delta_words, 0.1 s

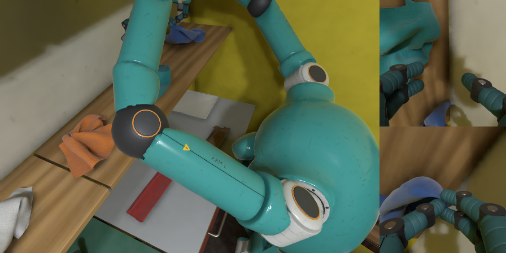R -89 327 885, -33 89 32, -94 -28 -18, 0, tips 0 -6 145, 12 5 147, -12 2 146. L -176 302 640, -43 75 50, -64 -65 41, 44, tips 0 31 146, 12 -30 147, -12 -30 147. Base. Camera 1659, -5 71 70, 100 7 0

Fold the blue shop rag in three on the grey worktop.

R near 2 tipaway 0t500514493i500489495m500490495 L near 2 tipaway 0 open 1t500500500i500500500m500500500 B477526493
